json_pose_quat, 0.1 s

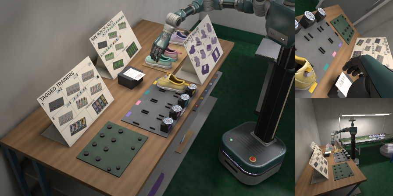R 628 -366 1021, 13 -19 -97, 86 52 1, 74, tips 15 2 124, 21 91 126, 4 91 125, -12 92 122, -27 90 109. Base. Camera 1586 1009 2115, -41 -64 -65, -85 53 0
{"arm": {"position": [0.628, -0.366, 1.021], "rotation": [0.106, 0.488, 0.865, -0.052], "gripper": 0.074, "thumb": [0.015, 0.002, 0.124], "index": [0.021, 0.091, 0.126], "middle": [0.004, 0.091, 0.125], "ring": [-0.012, 0.092, 0.122], "little": [-0.027, 0.090, 0.109]}, "base": [0.000, 0.000, 0.000]}

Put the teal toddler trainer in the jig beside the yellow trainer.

{"arm": {"position": [0.588, -0.404, 1.022], "rotation": [0.080, 0.494, 0.865, -0.038], "index": [0.021, 0.090, 0.125], "ring": [-0.012, 0.092, 0.121], "little": [-0.028, 0.093, 0.107]}}
